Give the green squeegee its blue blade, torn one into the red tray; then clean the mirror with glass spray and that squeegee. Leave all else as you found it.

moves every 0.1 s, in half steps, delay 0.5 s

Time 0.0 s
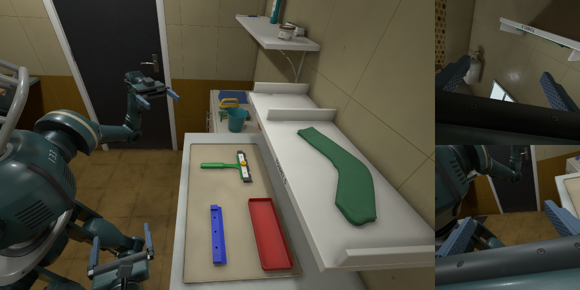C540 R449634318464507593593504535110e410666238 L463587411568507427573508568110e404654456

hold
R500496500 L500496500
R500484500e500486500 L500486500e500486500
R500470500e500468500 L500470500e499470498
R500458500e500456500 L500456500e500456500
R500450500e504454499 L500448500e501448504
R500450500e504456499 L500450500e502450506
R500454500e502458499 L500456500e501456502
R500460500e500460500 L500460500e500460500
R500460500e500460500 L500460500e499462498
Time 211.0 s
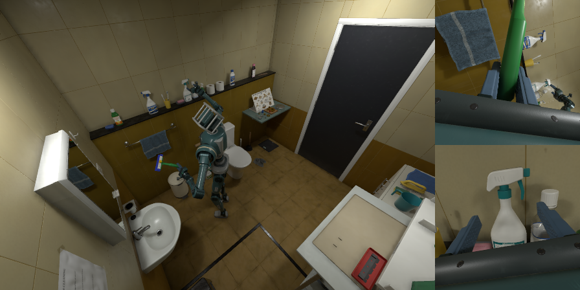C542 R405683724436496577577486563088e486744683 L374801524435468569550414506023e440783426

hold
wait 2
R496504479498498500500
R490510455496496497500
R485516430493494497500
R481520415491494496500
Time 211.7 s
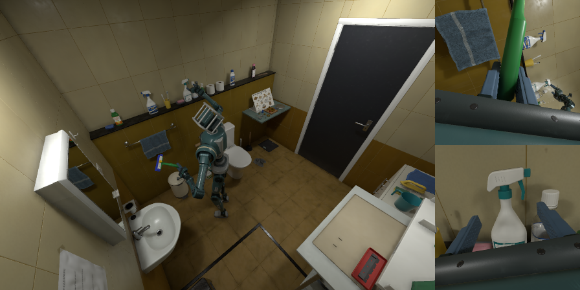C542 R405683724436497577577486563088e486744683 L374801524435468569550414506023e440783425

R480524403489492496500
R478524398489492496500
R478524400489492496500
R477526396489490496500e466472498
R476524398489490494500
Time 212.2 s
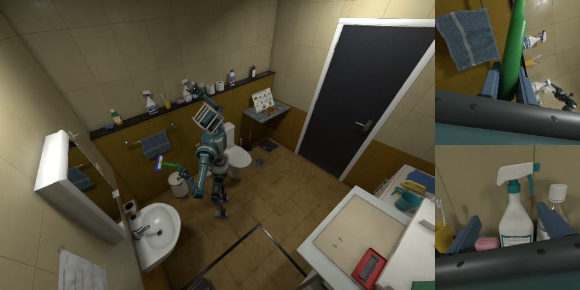C542 R403685715434499575575487565088e485744683 L374801524435468569550414506023e440783425

R479522396489492494500
R476524398489492496500
R476524398489490496500
R476524398489490496500
R478524400489492496500e439458478
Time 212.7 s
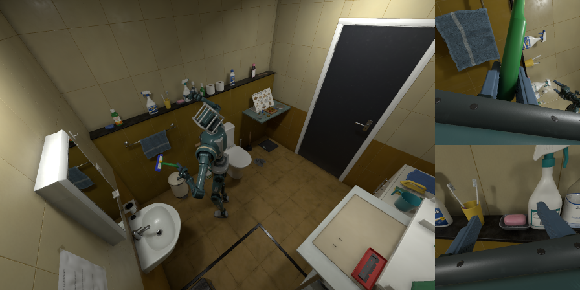C542 R397692689429509570569491572088e478739683 L374801524435468569550414506023e440783425

R481522407491492496500e444458475
R483518419493492497500e454460473
R487516439493494497500e472464478
R491510460494496497500e489470484
R496504479e498482491
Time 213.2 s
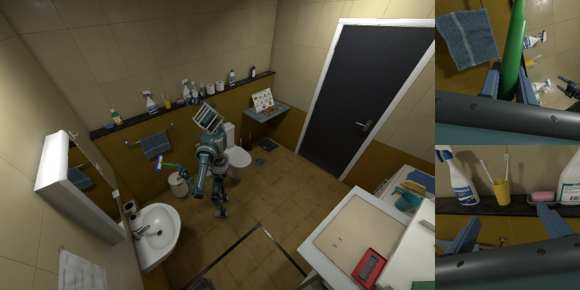C542 R390698661424519562563496578088e463729680 L374801524435468569550414506023e440783426

hold
hold
hold
B498501502
B494503508
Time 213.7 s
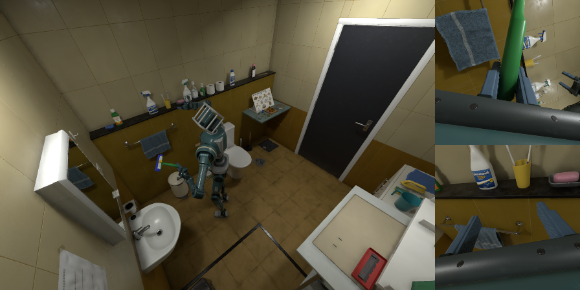C542 R386702641421525556558500581088e453719674 L374801524435468569550414506023e440783426

B487506518
B480510528
B473514537
B466516545
B461518552
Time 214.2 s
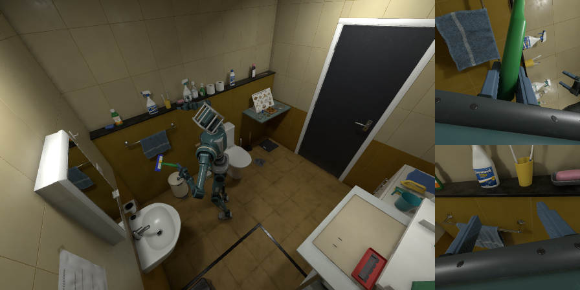C542 R386702640421526555557500582088e453719674 L374801523435468569550414507023e440783425

B455521560
B451523566
B446524572
B443524575
B441525579
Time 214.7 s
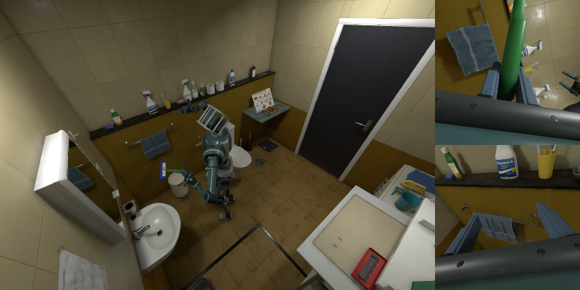C542 R387702619414526545546500589088e450719663 L390801501427468560548413513023e464783414

B439527582
B439527582
B439527581
B439526581
B440526579
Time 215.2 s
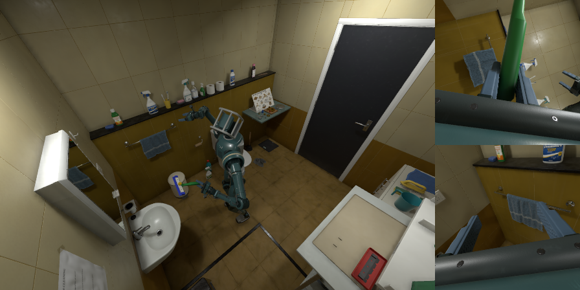C542 R398702577406526521522500598088e447719637 L432801465414468539544414525023e523783400

B443525576
B448523571
B452521565
B456520559
B461518552
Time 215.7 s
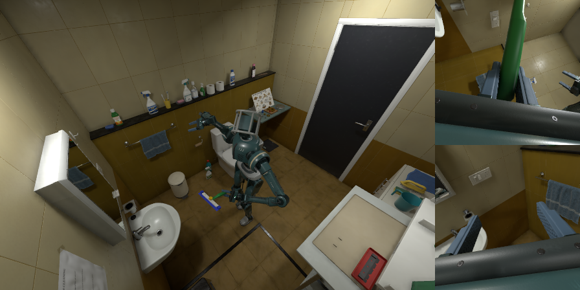C542 R424702534404526492492500600088e452719606 L490801437406468511534414537023e596783403

B468515544
B475512535
B482510525
B488507516
B495503507
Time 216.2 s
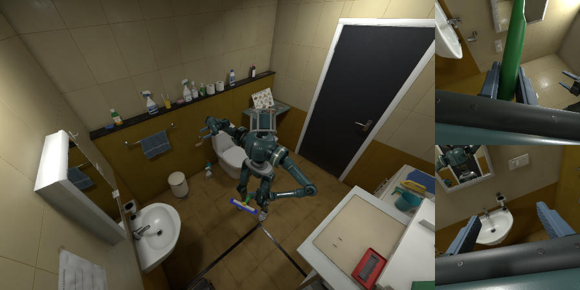C542 R453702507409526468467500595088e464719583 L541801429406468488524414544023e655783423

B499501503
B500503504
B500506508
B500510512
B500513515
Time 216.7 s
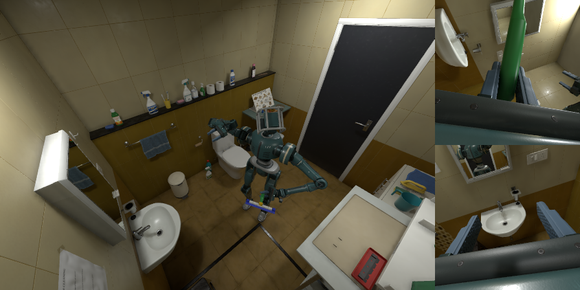C542 R468702498412526459458500591088e472719573 L563801429408468478519414546023e680783437

B499515519
B499517522
B499520525
B499523528
B499525531
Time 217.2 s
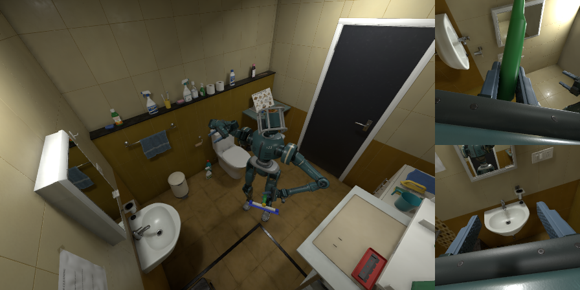C542 R471702492414526457455500589088e473719568 L568801426408468476518414547023e685783438

B499527534
B499528536
B498530539
B498532541
B498534543
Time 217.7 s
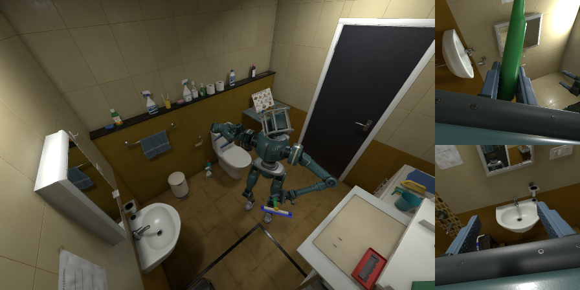C542 R483702475418526449447500585088e478719552 L586801418411468468514414548023e700783440

B498536545
B498537547
B498538548
B498538548
B498539549
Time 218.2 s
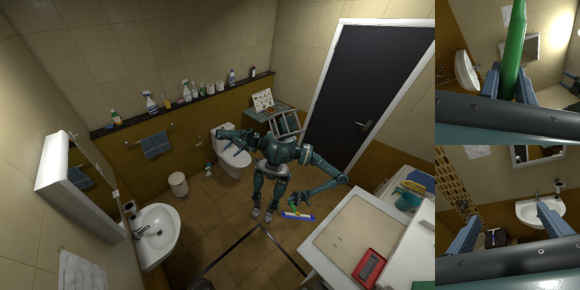C542 R505702450426526438436500577088e489719527 L615801409416468455507414550023e724783446

B498540550
B498540551
B498540551
B497540551
B497541551
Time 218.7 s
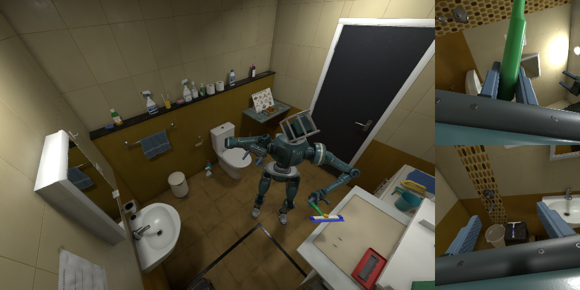C542 R538702424438526426423500564088e508719497 L653801403426468441498414550023e754783459

B498540550
B498539550
B498538549
B498537547
B498536545
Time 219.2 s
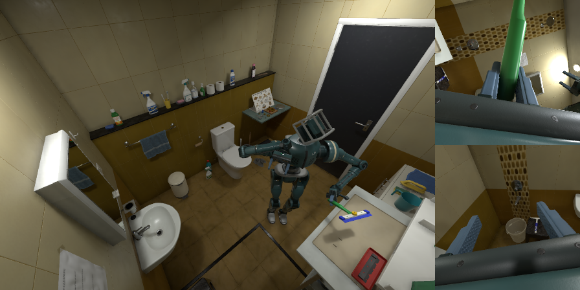C542 R577702403453526415412500548088e533719469 L694801404438468428488414549023e782783479

B498535543
B498533542
B499531539
B499529537
B499527535
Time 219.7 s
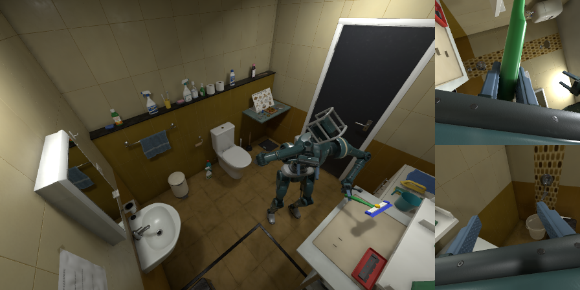C542 R617702391469526408405500532088e563719447 L732801413452468418480414546023e806783502

B499525532
B499523529
B499520525
B499518523
B500515519
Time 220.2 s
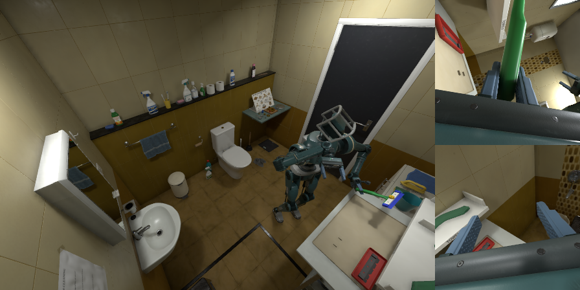C542 R652702386483526405402500517088e590719434 L762801425465468412473414542023e822783525

B500513516
B500510513
B500507509
B500504505
hold
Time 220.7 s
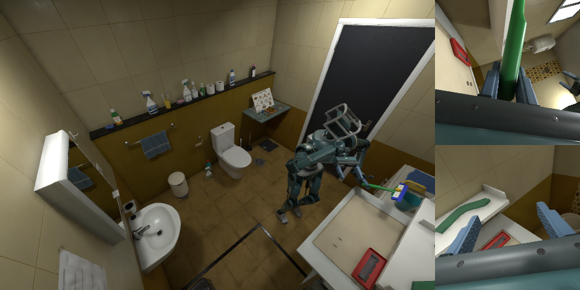C542 R674702386493526404400500507088e610719427 L781801436474468409469414539023e831783542

hold
R502502500500500500460 L496500499
R514516501506498501460e506492499 L483500493504504501500
R530534502512498502463e512482500 L466502484509510504500
R548556503518496501500e520470502 L450504474515516507500
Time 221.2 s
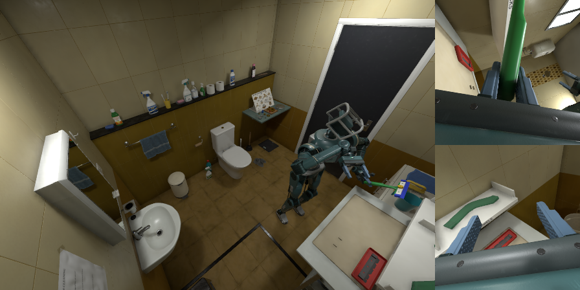C542 R683702386496526403400500504088e618719424 L787801440477468408468414538023e834783548

R560572505524494502500e528462503 L437510468519520510500
R568580507528494503500e537460499 L431510465521522510500
R570584505528494501500e547474487 L427510464521522510500
R572584505528494501500e554490473 L425508466522522512500
R572586505530494502500e559500466 L425510464522522512500
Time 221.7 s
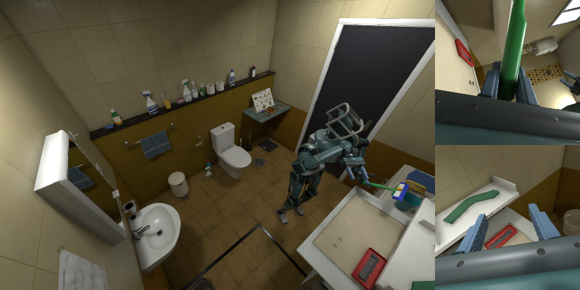C542 R687707387497531405400499503060e619717424 L782801437473472408471411535023e833784548

R572586507530492504500e561506467 L425510464522522510500
R572586507528492503500 L425510466521522510500
R571584509528494501500 L430506471519520510500
R571584509528494501500 L438506472517518509500e429568478
R571582509528492501500 L455506479513514508500e444548481
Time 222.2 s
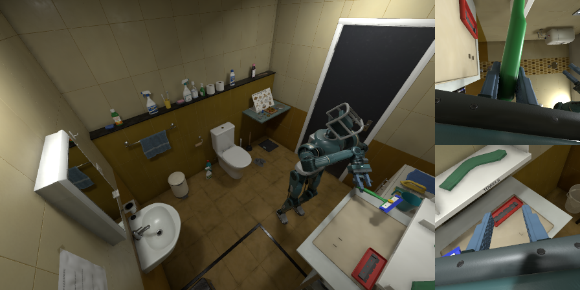C542 R706729388501554416400498497046e630709422 L763804428456487411487403520023e830794539

R572580507528492503500 L470504486509508506500e466526484
R573582510528492503500 L483500493
R571582509528494501500 L494500499500502500500
R570584509528494501500
R568584507526494501500
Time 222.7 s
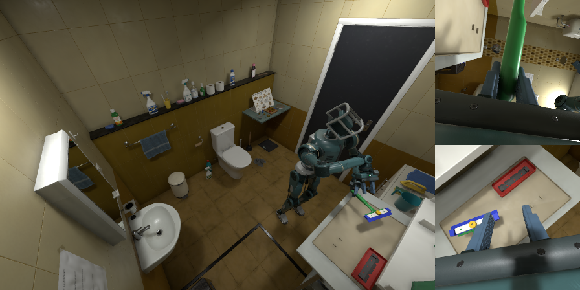C542 R725752390504574433400497491046e648713413 L745806419440499420498400503023e817809530

R559586501522494502500 L500498500
R548590493516494501500
R533586486510496500500
R520578481506498499500
R510558481
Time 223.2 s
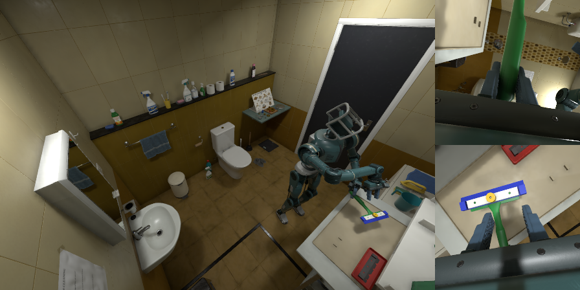C542 R745774392506589455401498484046e666723407 L742807418437500422500400500023e813812528

R505540487
R501520492
hold
hold
hold
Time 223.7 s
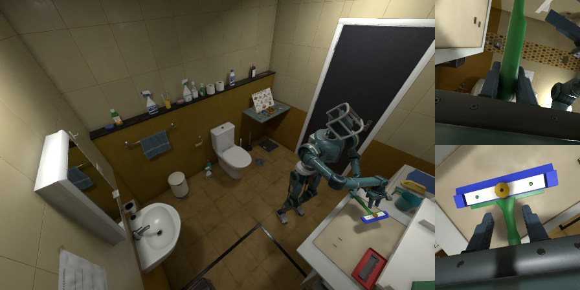C542 R754797389506594466402499481046e676736405 L742807418437500422500400500023e813812528

hold
hold
L500496500
hold
L498496500
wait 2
R497508516
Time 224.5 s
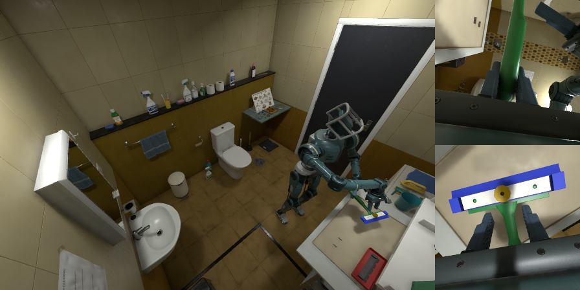C542 R755800387506594466402500480046e677739405 L742807418437500422500400500023e813812528

R494518529500500502500
R494532531499498504500
R497540526
R498538512
R500528498
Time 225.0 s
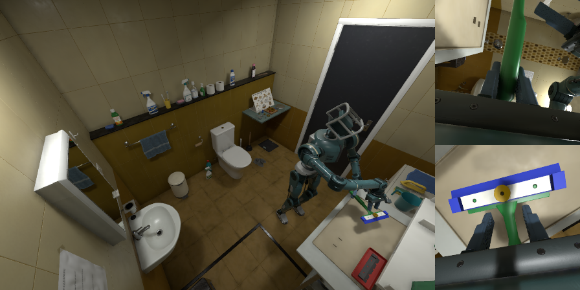C542 R755800387506594466402500480046e677739405 L742806418437500422500400500023e813812528

R501514494
hold
R500500500
R500500500500500500460
R500500500500500500460
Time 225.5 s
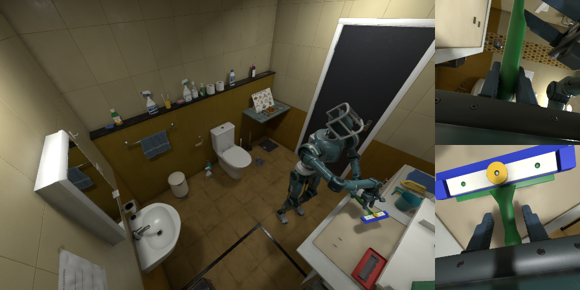C542 R754808393505594466402498480046e678743404 L742806418437500422500400500023e813812528

R500500500500500500460
R500500502500500500467
hold
hold
R500500500
